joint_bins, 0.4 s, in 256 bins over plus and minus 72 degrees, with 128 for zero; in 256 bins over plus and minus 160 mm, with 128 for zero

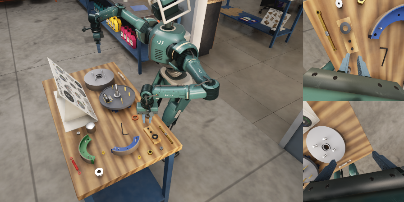R joints 135 73 -124 112 -74 95 -125, 384 -359 207, -1 0 -100, -33 -95 0, 110. L joints 101 78 -108 117 89 -82 100, 379 356 79, 0 -1 -100, 88 -48 1, 23. Torso joints 390. Base. Camera 767 1065 947, -38 -64 -67, -87 50 1

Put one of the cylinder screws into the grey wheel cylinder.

128 128 128 128 128 128 128 255 127 130 128 127 128 128 125 54 128 128 128 128
